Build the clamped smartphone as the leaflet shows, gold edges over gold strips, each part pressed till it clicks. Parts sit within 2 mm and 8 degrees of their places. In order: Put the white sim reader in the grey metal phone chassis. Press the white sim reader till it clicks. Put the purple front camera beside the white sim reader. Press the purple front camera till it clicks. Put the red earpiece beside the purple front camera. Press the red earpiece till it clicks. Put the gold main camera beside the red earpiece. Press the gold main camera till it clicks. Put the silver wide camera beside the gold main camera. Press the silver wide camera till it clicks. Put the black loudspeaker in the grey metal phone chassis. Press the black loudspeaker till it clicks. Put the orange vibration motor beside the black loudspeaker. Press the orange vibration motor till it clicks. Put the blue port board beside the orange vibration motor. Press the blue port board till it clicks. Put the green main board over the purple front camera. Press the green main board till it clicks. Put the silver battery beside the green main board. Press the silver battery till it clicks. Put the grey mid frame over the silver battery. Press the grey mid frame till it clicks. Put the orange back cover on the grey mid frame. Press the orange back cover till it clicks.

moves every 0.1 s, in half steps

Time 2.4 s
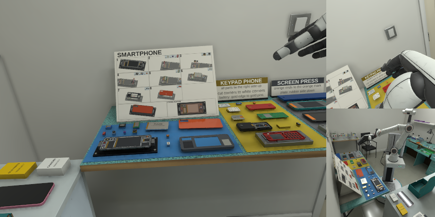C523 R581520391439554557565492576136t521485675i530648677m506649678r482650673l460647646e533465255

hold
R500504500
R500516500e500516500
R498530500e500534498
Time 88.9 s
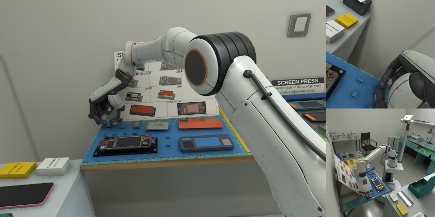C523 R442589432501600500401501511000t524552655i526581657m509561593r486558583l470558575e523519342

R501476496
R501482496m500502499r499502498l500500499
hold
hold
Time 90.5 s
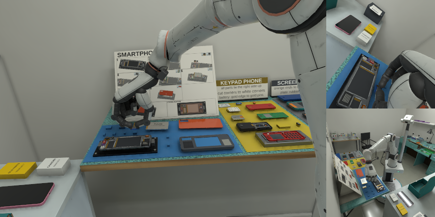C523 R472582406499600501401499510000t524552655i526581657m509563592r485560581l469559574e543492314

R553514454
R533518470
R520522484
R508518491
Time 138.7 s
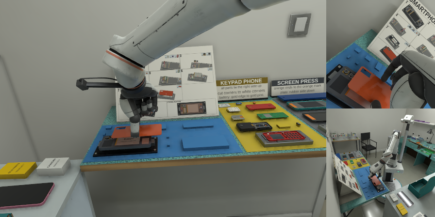C523 R472580399501600505496495600035t523529662i521607666m509564589r486561579l469559573e545485291

R445514472500496502500
R463518480
R482522490
R495518495
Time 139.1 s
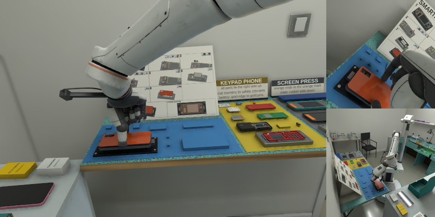C523 R464583395501600505495495600035t523529662i521607666m509564589r486561579l469559573e542486293

R500512498500500500500
hold
hold
R502500500
R504498501
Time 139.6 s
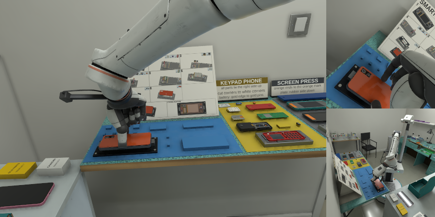C523 R464584395501600505495495600035t523529662i521607666m509564589r486561579l469559573e541486293

R504502501
R502506500
R502508500
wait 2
Rt500504499i501496500
Rt499500500i500499500
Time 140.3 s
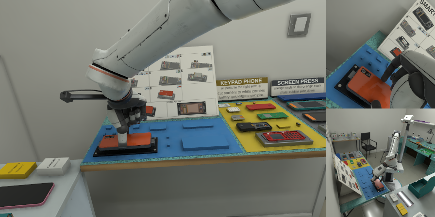C523 R464584395500600505495495600035t523529662i521607666m509564589r486561579l469559573e541486293

Rt500499502i500501502
Rt500499503i500502504
Rt500498506i500504506
Rt500497507i500505507
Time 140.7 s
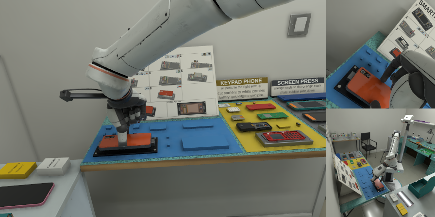C523 R464584395500600505495495600035t523529664i521606669m509564589r486561579l469559573e541486293

Ri500507506
Ri500509504
Rt499496501i499511503
Rt499497500i499512503
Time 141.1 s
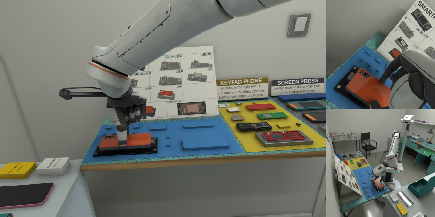C523 R464583395500600506495494600032t523531668i521605673m509564589r486561579l469559573e542486293

Rt499496499i499514502
Rt499495500i500516502
R502520500t498495500i500517502
R502518500i499518502
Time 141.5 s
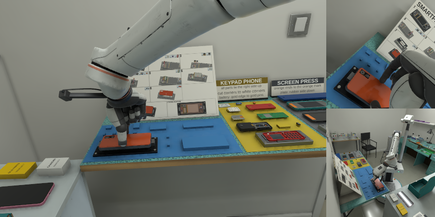C523 R464583395500600507495493600033t523530667i521605673m509564589r486561579l469559573e542486293

R502514502t498495500i499520501
R502508502t499495500i499521501
R503500507t501499502i499521501
R501492513t502500503i499521501r501500500l499500500
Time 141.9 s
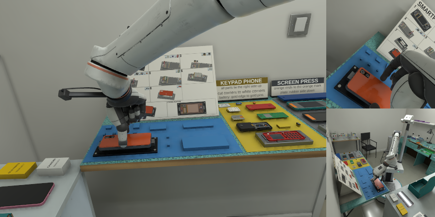C523 R464582395501600506495494600047t522525668i520622675m509564589r486561579l469559573e542486293

R501490535492500500500t502500503i500511500m500499502r501499501l500499501
R500492559485500501500t500501502i500489499m500499508r500499505l501497504
R499498563485500501500t499500501i500485498m500498510r499498505l501499504
R500504539t499499501i501488498m500499510r499498510l501498508
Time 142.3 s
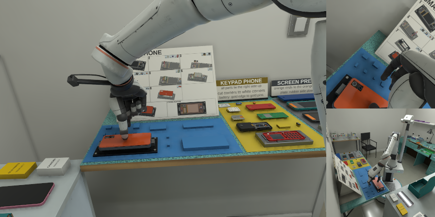C523 R464582405501600497495503600042t522525671i520615673m509562596r486559584l469557576e537489301

R501508513t498498501i501495499m500499508
R502514498502500500500t498499501r500499506l501499505
R503526495t501500500m500500503r500500503
R504542493t498499500l501500502
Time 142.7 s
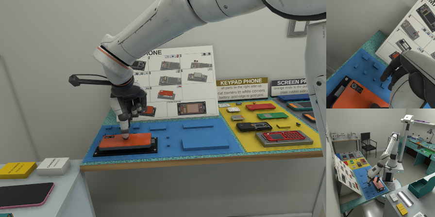C523 R464583407500600496494504600039t520526671i521610672m509562605r486557592l470556583e536489302

R504550493t499497500
R505554495t501496501
R507554497t503494502
R509550498t505492502
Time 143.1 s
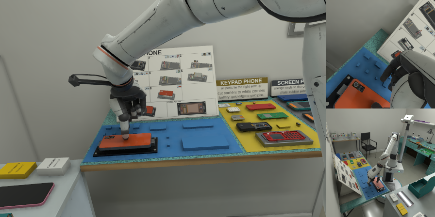C523 R463583406500600493494507600037t518528669i521610672m509562605r486557593l470556584e535490303

R508534500
R507510504t506493502
R505490503
R506474499t505496502
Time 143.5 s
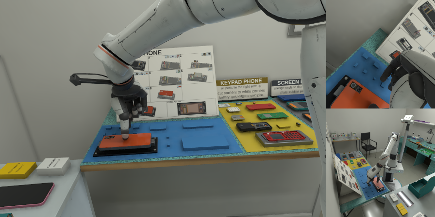C523 R464582407501600494495506600043t524522671i521610672m509562605r486557593l470556584e536490303

R509468498t502499501
R511474498t498501500
R510486500t497501500r500500501
Rt497501500
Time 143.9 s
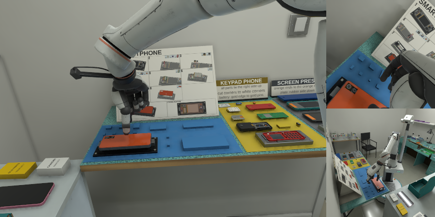C523 R466577407500600497495503600042t522523671i521610672m509562605r486557594l470556584e538489301

hold
hold
R501490496
R501478496502500500500
R502464492512500501500
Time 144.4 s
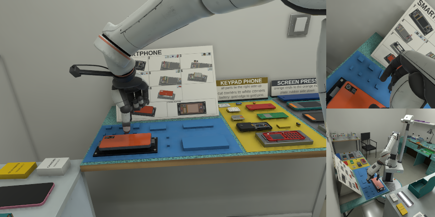C523 R466576407500600497495503600042t521523672i521610672m509562605r486557594l470556584e539488300

R503458486524498501500
R504456480536498504500
R503460476544496503500
R501466474546496504500
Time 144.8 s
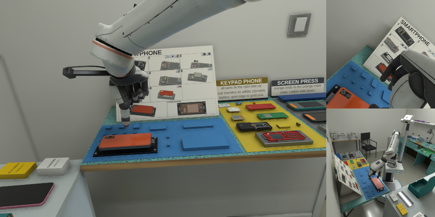C523 R466566405498597522493478597042t521523672i521610672m509562605r486557594l470556584e546485289

R501472474544496503500
R503476474542498503500
R502476472544498503500
R502476470544496503500
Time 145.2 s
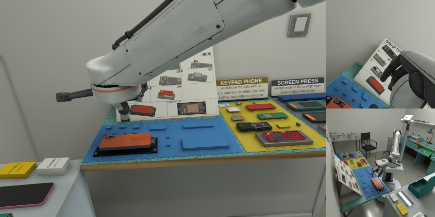C523 R467559400495584553492446584042t521523672i521610672m509562605r486557594l470556584e553484282

R501480474536498504500
R502482480528498502500
R501486486516498501500
R502492492508500502500
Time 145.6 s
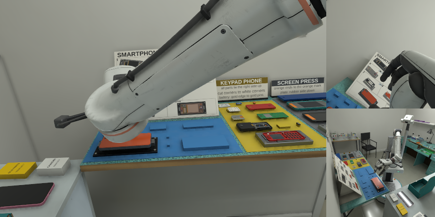C523 R466555396492571570492429570042t521523672i521610672m509562605r486557594l470556584e556484280

hold
R502500500
hold
hold
hold
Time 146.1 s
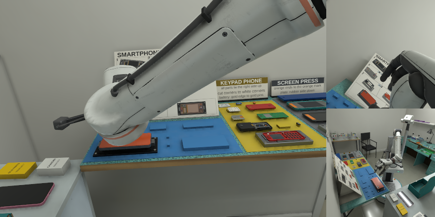C523 R466554396492570571493428569042t521523672i521610672m509562605r486557594l470556584e556484280

R502500500502500500500
hold
R504500501
hold
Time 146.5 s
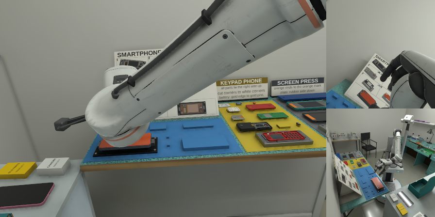C523 R467554396492569572493428569042t521523672i521610672m509562605r486557594l470556584e556484280

hold
hold
hold
hold
